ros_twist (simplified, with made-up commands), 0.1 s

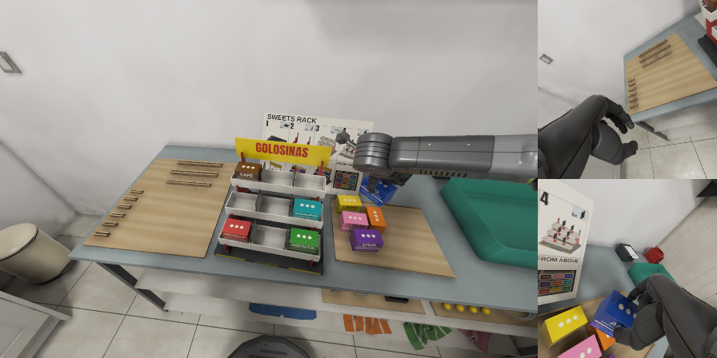R 524 -279 203, 12 -16 -98, 56 -80 20, 28, tips 15 16 124, 15 74 125, 6 44 63, -10 42 56, -22 42 51. L 167 480 291, 0 0 -100, -96 -29 0, 18, tips 13 -29 124, 21 -62 125, 4 -62 125, -10 -40 66, -22 -39 60. Base. Camera 86 9 610, 73 7 -68, 9 -100 0

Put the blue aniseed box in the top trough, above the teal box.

right_twist: {linear: {x: -0.010, y: 0.153, z: 0.085}, angular: {x: -0.07, y: 0.02, z: 0.70}}
right_gripper: {position: 0.013}
right_thumb: {thumb_x: 0.000, thumb_y: 0.000, thumb_z: 0.000}
right_index: {index_x: 0.000, index_y: 0.000, index_z: 0.000}
right_middle: {middle_x: 0.000, middle_y: 0.000, middle_z: 0.000}
right_ring: {ring_x: 0.000, ring_y: 0.000, ring_z: 0.000}
right_little: {little_x: 0.000, little_y: 0.000, little_z: 0.000}
left_twist: {linear: {x: 0.000, y: 0.000, z: 0.000}, angular: {x: 0.00, y: 0.00, z: 0.00}}
left_gripper: {position: 0.018}
left_thumb: {thumb_x: 0.000, thumb_y: 0.000, thumb_z: 0.000}
left_index: {index_x: 0.000, index_y: 0.000, index_z: 0.000}
left_middle: {middle_x: 0.000, middle_y: 0.000, middle_z: 0.000}
left_ring: {ring_x: 0.000, ring_y: 0.000, ring_z: 0.000}
left_little: {little_x: 0.000, little_y: 0.000, little_z: 0.000}
cmd_vel: {linear: {x: 0.000, y: 0.000}, angular: {z: 0.00}}
